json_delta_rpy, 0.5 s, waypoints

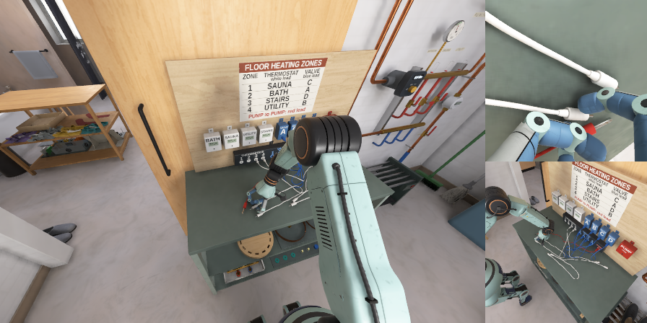R 458 -3 0, -14 42 -90, -26 86 44, 32, tips 0 28 102, 19 11 132, -19 11 133. Base. Camera 53 186 685, 72 -21 -66, -28 -96 0

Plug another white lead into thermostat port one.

{"arm": {"position": {"x": 0.2, "y": -0.1, "z": 0.2}, "grip": 0.04, "thumb": {"thumb_x": 0.0, "thumb_y": 0.0, "thumb_z": -0.8}, "index": {"index_x": -16.0, "index_y": -9.5, "index_z": -4.3}, "middle": {"middle_x": 15.0, "middle_y": -9.0, "middle_z": -4.4}}, "base": {"forward": 0.0, "left": -0.2, "turn_left": 0.0}}
